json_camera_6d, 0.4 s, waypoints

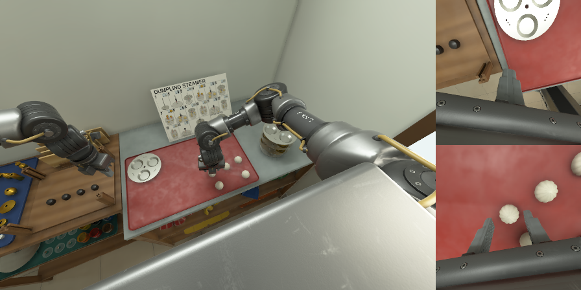R -29 116 757, -2 41 91, 99 -9 7, 52. L -423 111 608, 0 58 81, 99 11 -9, 0. Base. Head -22 54. Camera 745, 0 -58 -81
{"right": {"position": [-0.029, 0.116, 0.757], "rotation": [-0.113, -0.909, 0.402, 0.993, -0.094, 0.067], "gripper": 0.052}, "left": {"position": [-0.423, 0.111, 0.608], "rotation": [0.141, -0.804, 0.578, 0.990, 0.112, -0.086], "gripper": 0.000}, "base": [0.000, 0.000, 0.000], "head": [-0.382, 0.948]}

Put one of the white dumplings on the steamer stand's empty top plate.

{"right": {"position": [-0.030, 0.136, 0.788], "rotation": [-0.113, -0.909, 0.402, 0.993, -0.094, 0.067], "gripper": 0.052}, "left": {"position": [-0.423, 0.111, 0.608], "rotation": [0.141, -0.804, 0.578, 0.990, 0.112, -0.086], "gripper": 0.000}, "base": [0.000, 0.000, 0.000], "head": [-0.383, 0.948]}
